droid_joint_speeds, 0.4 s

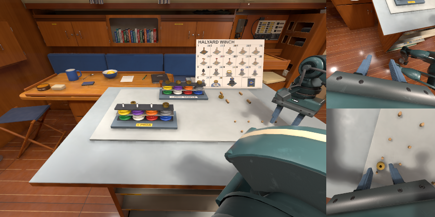R joints 83 132 -78 102 -84 96 -111, 110 -635 50, 0 0 -100, 99 -14 0, 46. L joints 128 77 -106 108 -55 78 -35, 419 280 172, 22 -54 -81, -93 -37 0, 50. Torso joints 251. Base. Head -40 33. Camera 97 -57 369, 64 -54 -55, -64 -77 0

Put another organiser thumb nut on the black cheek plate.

[0.02, 0.01, -0.17, 0.02, -0.05, -0.15, -0.01, 0.58, 0.00, 0.00, 0.00, 0.00, 0.00, 0.00, 0.00, 0.54, 0.000, 0.000, 0.000, 0.000, 0.00, 0.00]
